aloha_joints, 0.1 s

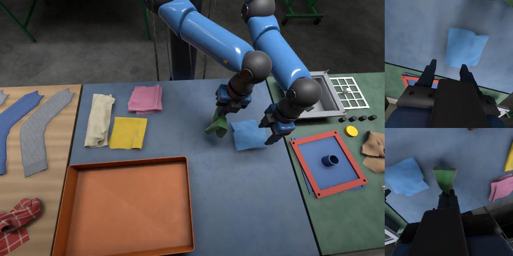R joints -47 31 62 -5 -99 46, 448 144 170, 0 -14 -99, -1 -99 14, 6. L joints 13 10 87 1 -90 -95, 512 312 132, 11 1 -99, -99 -13 -11, 60. Torso joints 841. Base. Camera 738 10 704, -39 5 -92, 0 100 6
[0.224, 0.173, 1.514, 0.010, -1.578, -1.662, 0.64, -0.815, 0.536, 1.086, -0.095, -1.720, 0.811, 0.06, 0.841, 0.000, 0.000, 0.000]

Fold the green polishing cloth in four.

[0.224, 0.173, 1.515, 0.010, -1.578, -1.662, 0.64, -0.815, 0.536, 1.087, -0.095, -1.720, 0.812, 0.00, 0.841, 0.000, 0.000, 0.000]
